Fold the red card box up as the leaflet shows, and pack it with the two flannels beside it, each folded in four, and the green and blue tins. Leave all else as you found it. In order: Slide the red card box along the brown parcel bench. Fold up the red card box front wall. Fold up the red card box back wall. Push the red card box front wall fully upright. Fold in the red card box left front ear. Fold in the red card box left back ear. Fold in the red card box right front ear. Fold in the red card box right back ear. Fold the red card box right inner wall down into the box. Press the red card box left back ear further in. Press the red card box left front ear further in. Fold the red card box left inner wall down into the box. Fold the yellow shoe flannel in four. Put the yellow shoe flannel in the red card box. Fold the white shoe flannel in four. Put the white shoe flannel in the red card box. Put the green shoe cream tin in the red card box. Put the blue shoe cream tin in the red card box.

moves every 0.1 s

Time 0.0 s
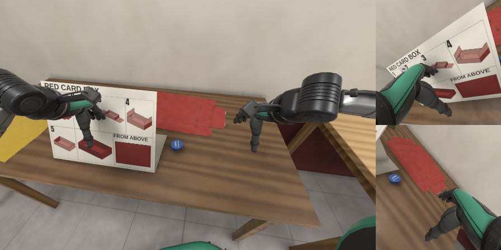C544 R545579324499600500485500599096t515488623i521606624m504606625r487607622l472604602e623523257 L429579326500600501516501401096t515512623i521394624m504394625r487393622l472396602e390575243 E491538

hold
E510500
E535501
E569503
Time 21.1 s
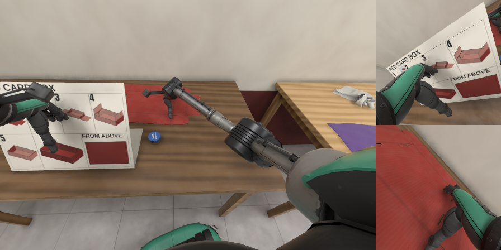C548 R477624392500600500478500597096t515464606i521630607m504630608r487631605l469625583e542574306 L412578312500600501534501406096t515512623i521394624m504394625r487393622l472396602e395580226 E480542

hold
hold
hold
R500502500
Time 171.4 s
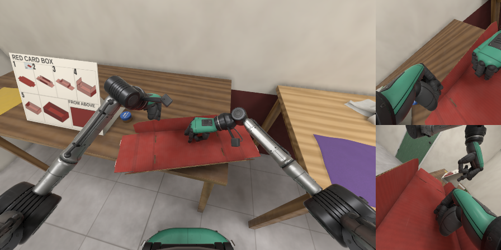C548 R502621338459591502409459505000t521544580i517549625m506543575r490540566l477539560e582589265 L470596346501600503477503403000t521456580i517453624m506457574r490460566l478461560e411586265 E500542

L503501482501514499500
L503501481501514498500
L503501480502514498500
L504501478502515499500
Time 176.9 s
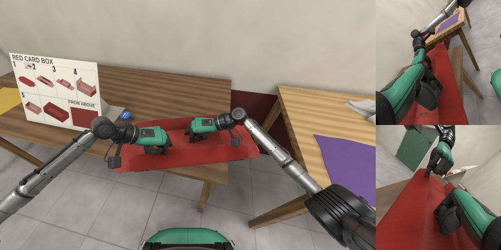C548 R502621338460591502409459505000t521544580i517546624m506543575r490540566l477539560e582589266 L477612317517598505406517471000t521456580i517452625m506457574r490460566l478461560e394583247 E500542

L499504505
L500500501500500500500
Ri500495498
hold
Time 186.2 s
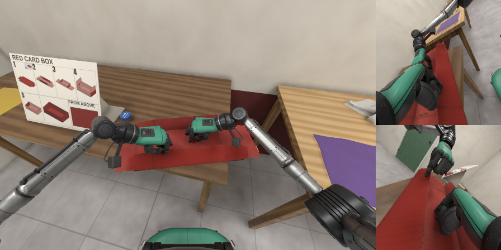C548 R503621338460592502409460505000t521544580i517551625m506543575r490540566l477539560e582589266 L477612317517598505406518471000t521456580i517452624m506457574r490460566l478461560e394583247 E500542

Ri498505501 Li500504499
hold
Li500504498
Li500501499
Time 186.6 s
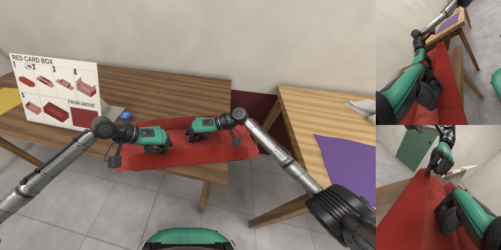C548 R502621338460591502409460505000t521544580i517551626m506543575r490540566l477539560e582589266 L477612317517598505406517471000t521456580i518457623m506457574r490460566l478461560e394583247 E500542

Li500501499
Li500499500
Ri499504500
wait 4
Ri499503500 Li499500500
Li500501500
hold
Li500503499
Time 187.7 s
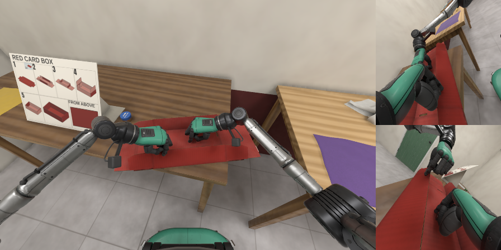C548 R502621338460591502409460505000t521544580i517551625m506543575r490540566l477539560e582589266 L477612317517598505406517471000t521456580i518457622m506457574r490460566l478461560e394583247 E500542

Ri499503500 Li501504498
Ri499503500
Ri499503500
hold
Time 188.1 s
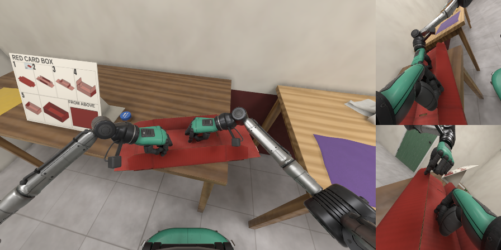C548 R502621338460591502409460505000t521544580i517551625m506543575r490540566l477539560e582589266 L477612317517598505406517471000t521456580i519461620m506457574r490460566l478461560e394583247 E500542

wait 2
Ri499502500
hold
Ri499502500
Ri499502500 Li499499501
Ri499502500
Ri499502500
Ri499502500
Ri499502500
Ri499502500 Li499498500
Ri499502500 Li499498501
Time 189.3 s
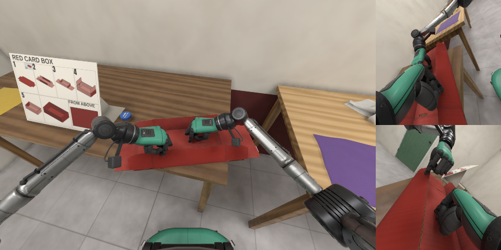C548 R502621338460591502409460505000t521544580i517551625m506543575r490540566l477539560e582589266 L477612317517598505406517471000t521456580i519461620m506457574r490460566l478461560e394583247 E500542

Li499497501
hold
Li498496502
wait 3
Li498496501
Li498495502
Ri499501500
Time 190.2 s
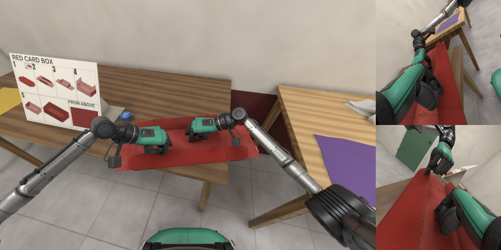C548 R502621338460591502409460505000t521544580i517551625m506543575r490540566l477539560e582589266 L477612317517598505406517471000t521456580i519461621m506457574r490460566l478461560e394583247 E500542

Li498495502
Li498495502
Li498495502
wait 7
Li498496502
hold
hold
hold
Li498495502
hold
hold
hold
Li498494502
hold
hold
Li498495502
Li498496502
hold
Li499497501
hold
Li499498501
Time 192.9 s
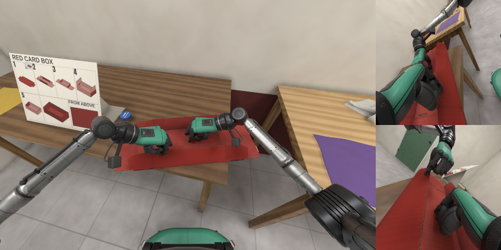C548 R502621338460591502409460505000t521544580i517551625m506543575r490540566l477539560e582589266 L477612317517598505406517471000t521456580i519460621m506457574r490460566l478461560e394583247 E500542

Li499497502
Li499498501
R500511498 Li499499501
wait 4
Li499498501
Li499497501
hold
Li499496501
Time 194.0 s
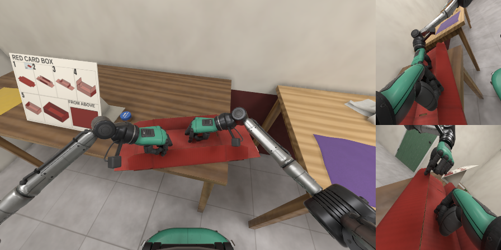C548 R502621338460591502409460505000t521544580i517551625m506543575r490540566l477539560e582589266 L477612317517598505406517471000t521456580i519460621m506457574r490460566l478461560e394583247 E500542

Li498495502
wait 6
Li499496501
hold
hold
Ri500502500 Li498496502
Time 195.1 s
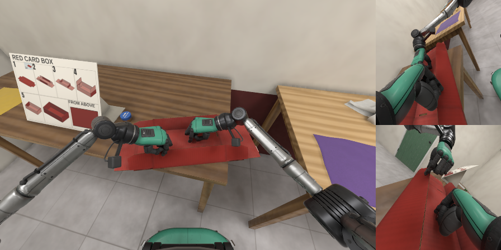C548 R502621338460591502409460505000t521544580i517551625m506543575r490540566l477539560e582589265 L477612317517598505406517471000t521456580i519459621m506457574r490460566l478461560e394583247 E500542

hold
Li499497502
Li499499501
hold
Li499499500
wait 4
Ri500501500 Li499500501
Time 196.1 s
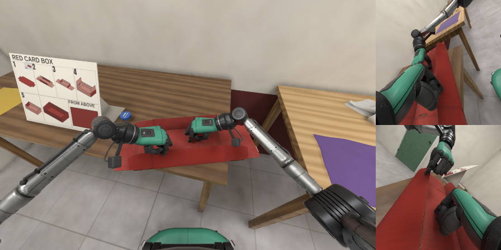C548 R502621338460591502409459505000t521544580i517551625m506543575r490540566l477539560e582589265 L477612317517598505406517471000t521456580i519460621m506457574r490460566l478461560e394583247 E500542

hold
hold
Li500502499
hold
Li500501499
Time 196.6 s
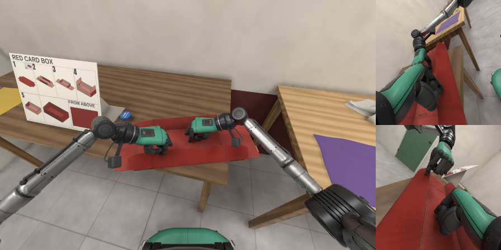C548 R502621338460591502409459505000t521544580i517551625m506543575r490540566l477539560e582589265 L477612317517598505406517471000t520456580i519460621m506457574r490460566l478461560e394583247 E500542

Li499499500
Li499497501
Li498495502
hold
hold
hold
hold
hold
hold
hold
hold
Li498495502
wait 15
Li499496502
hold
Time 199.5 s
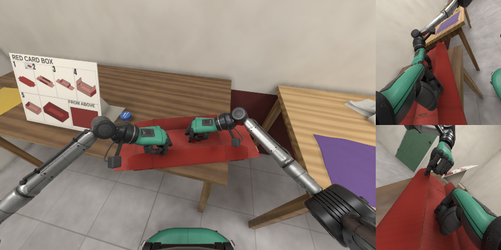C548 R502621338460591502409460505000t521544580i517551625m506543575r490540566l477539560e582589266 L477612317517598505406517471000t521456580i519459622m506457574r490460566l478461560e394583247 E500542

hold
Li499495502
hold
Li498494502
hold
Li498494502
hold
hold
Li499496502
hold
Li499497501
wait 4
Li499498501
hold
Li499499501
Li499500500
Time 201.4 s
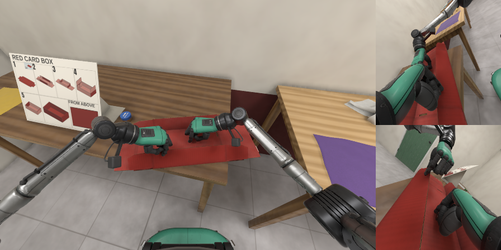C548 R502621338460591502409459505000t521544580i517551625m506543575r490540566l477539560e582589265 L477612317517598505406517471000t521456580i518459621m506457574r490460566l478461560e394583247 E500542

Li500501500
hold
hold
hold
hold
Li500499500
hold
hold
hold
hold
hold
hold
Li500501500
hold
hold
hold
hold
hold
Li499499500
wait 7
Li499500500
hold
Li500501500
hold
hold
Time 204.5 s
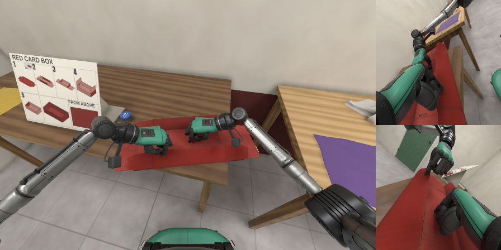C548 R502621338460591502409459505000t521544580i517551625m506543575r490540566l477539560e582589265 L477612317517598505406517471000t521456580i519460621m506457574r490460566l478461560e394583247 E500542

hold
Li500499500
hold
Li499499500
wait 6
Li499500500
Li500501500
hold
hold
hold
Li500499500
hold
Li499499500
hold
hold
hold
hold
hold
Li499500500
Li500501500
hold
hold
hold
Li500499500
hold
hold
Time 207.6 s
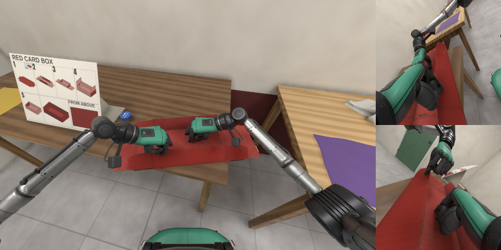C548 R502621338460591502409459505000t521544580i517551625m506543575r490540566l477539560e582589265 L477612317517598505406517471000t521456580i519460621m506457574r490460566l478461560e394583247 E500542

L503499497i499499501
L507497493
Ri500501500 L507496489
L505496485
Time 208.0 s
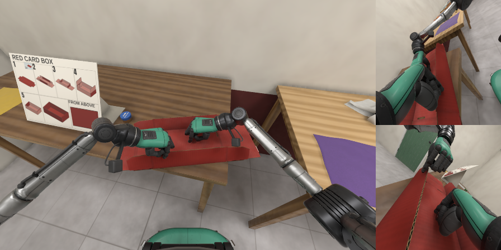C548 R502621338460591502409459505000t521544580i517551625m506543575r490540566l477539560e582589265 L479611314517598505406517471000t521456580i519460621m506457574r490460566l478461560e394583246 E500542

L503499483
L502501482i499499500
L501501482i499498500
L499501483i499497501
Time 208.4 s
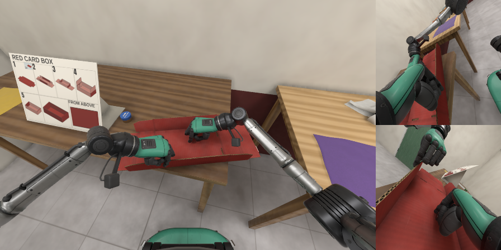C548 R502621338460591502409459505000t521544580i517551625m506543575r490540566l477539560e582589265 L480610305517598505406518471000t521456580i518458622m506457574r490460566l478461560e391581241 E500542

L497501485i499494503
L496501488
L498501493i499497501
hold
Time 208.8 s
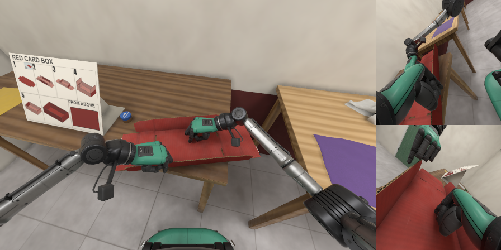C548 R502621338460591502409459505000t521544580i517551625m506543575r490540566l477539560e582589265 L479611300517598505406517471000t521456580i517453624m506457574r490460566l478461560e388579237 E500542

hold
hold
L494500500
L488500499500499500500
L485500499
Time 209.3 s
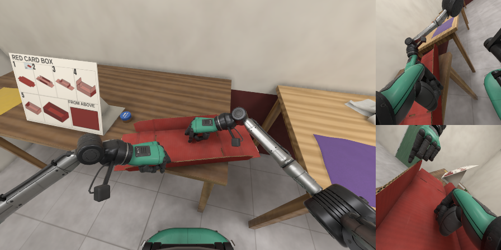C548 R502621338459591502409459505000t521544580i517551625m506543575r490540566l477539560e582589265 L477611300517598505406517471000t521456580i518454624m506457574r490460566l478461560e386576235 E500542

L483499499500498501500
L482500499
L481501499499498500500
L480500499499498500500
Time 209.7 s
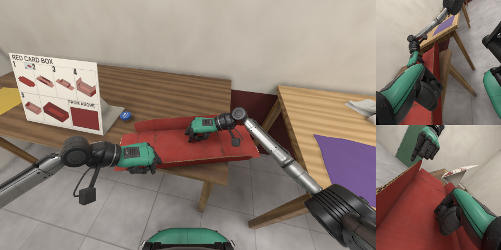C548 R502621338459591502409459505000t521544580i517551625m506543575r490540566l477539560e582589265 L469610299516599506407517468000t521456580i518454624m506457574r490460566l478461560e380569231 E500542

L479500499500498501500
L478501499500498501500e490479489
L477501499499497501500
L476502501499495500500
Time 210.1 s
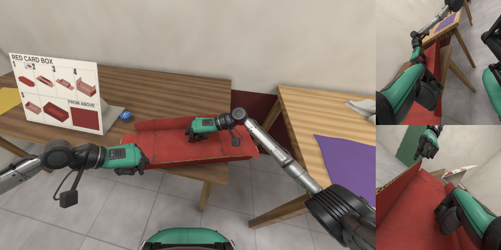C548 R502621338459591502409459505000t521544580i517551625m506543575r490540566l477539560e582589265 L460610298515599506408516465000t521456580i518454624m506457574r490460566l478461560e376559226 E500542

L475503503500494500500
L479502508500494501500
L486500514500495501500
L493498520
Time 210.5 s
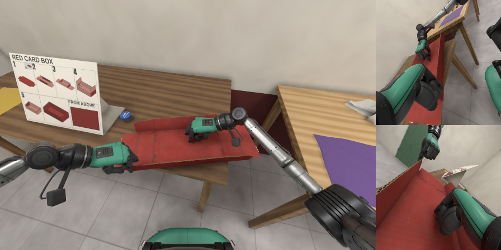C548 R502621338460591502409459505000t521544580i517551625m506543575r490540566l477539560e582589266 L451611302514599507411516457000t521456580i518454624m506457574r490460566l478461560e375556222 E500542

L498496524
L503495525i500498501
L507495524
L511496522
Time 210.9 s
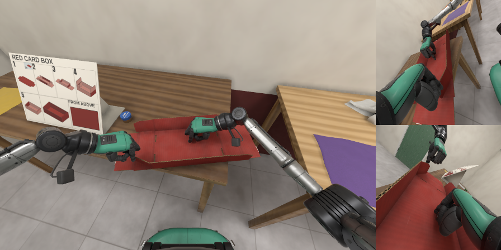C548 R502621338460591502409460505000t521544580i517551625m506543575r490540566l477539560e582589265 L452609311514599507411515457000t521456580i518454624m506457574r490460566l478461560e376559231 E500542

L515496519i499497501
L517497516i499497501
L518498513i499497501
L519499509
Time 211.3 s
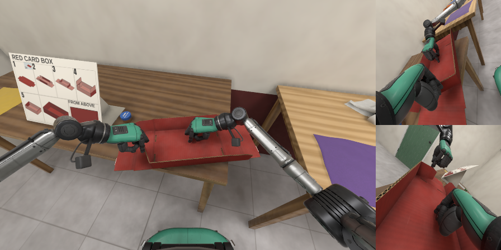C548 R502621338460591502409460505000t521544580i517551625m506543575r490540566l477539560e582589265 L459607318514599507411515457000t521456580i517452625m506457574r490460566l478461560e381569239 E500542

L519499505
Ri500502500 L518500503
L517500502
L515501500
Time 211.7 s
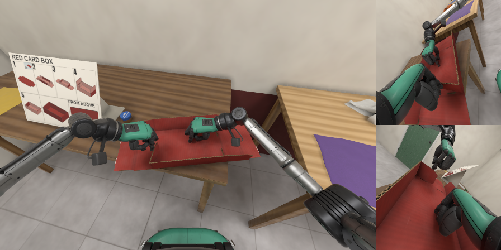C548 R502621338460591502409460505000t521544580i517551625m506543575r490540566l477539560e582589265 L466607319514599507411515457000t521456580i517452625m506457574r490460566l478461560e385574244 E500542

L513501499
L508501499
hold
hold
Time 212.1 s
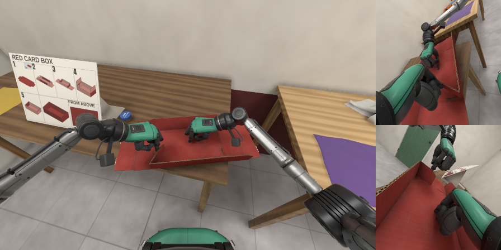C548 R502621338460591502409459505000t521544580i517551625m506543575r490540566l477539560e582589265 L470607319514599507411516456000t521456580i517451625m506457574r490460566l478461560e387575245 E500542

hold
hold
Li499500500
L499501500i500501500
hold
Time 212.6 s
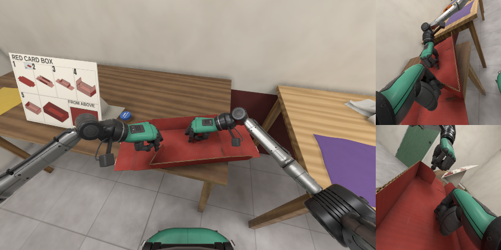C548 R502621338460591502409459505000t521544580i517551625m506543575r490540566l477539560e582589265 L470608319514599507411516456000t521456580i517452625m506457574r490460566l478461560e387575244 E500542

Ri500501500
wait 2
L501501501
L502501500
L503500499
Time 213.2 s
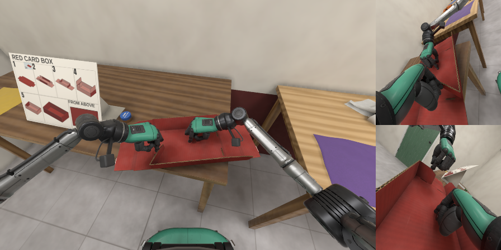C548 R502621338460591502409459505000t521544580i517551625m506543575r490540566l477539560e582589265 L470608318514599507411516456000t521456580i517453624m506457574r490460566l478461560e387575244 E500542

L503500498
L503500499
L504500499
L505501499
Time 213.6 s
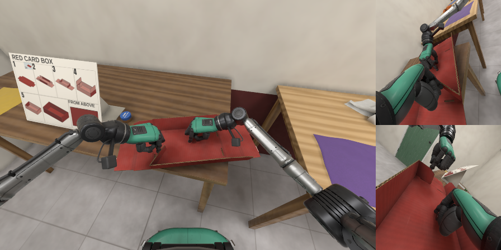C548 R502621338460591502409459505000t521544580i517551625m506543575r490540566l477539560e582589265 L472607317514599507411516457000t521456580i517453624m506457574r490460566l478461560e387576244 E500542

L504501498
L503501498
L503501499
L504501499
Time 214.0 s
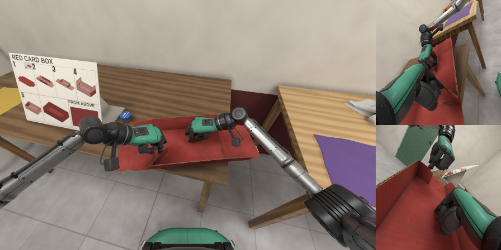C548 R502621338460591502409459505000t521544580i517551625m506543575r490540566l477539560e582589265 L473608316514599507411516456000t521456580i517453624m506457574r490460566l478461560e388576244 E500542

L503501499
L502501499
hold
hold
